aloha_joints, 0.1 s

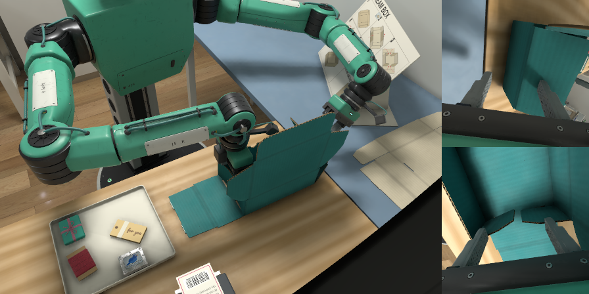R joints 91 20 -88 92 91 -93 -5, 586 -20 883, 0 0 -100, 97 -23 0, 87. L joints 75 54 -71 86 120 -79 20, 626 252 886, -9 -67 -74, -11 -73 68, 70. Torso joints 507. Base. Camera 1005 -369 1585, -54 40 -74, 59 81 1
[1.307, 0.935, -1.242, 1.505, 2.092, -1.381, 0.357, 0.63, 1.588, 0.349, -1.528, 1.608, 1.591, -1.616, -0.083, 0.79, 0.507, 0.000, 0.000, 0.000]

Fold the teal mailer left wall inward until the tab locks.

[1.327, 0.905, -1.258, 1.533, 2.099, -1.350, 0.407, 0.63, 1.571, 0.352, -1.543, 1.616, 1.570, -1.599, -0.078, 0.80, 0.506, 0.000, 0.000, 0.000]
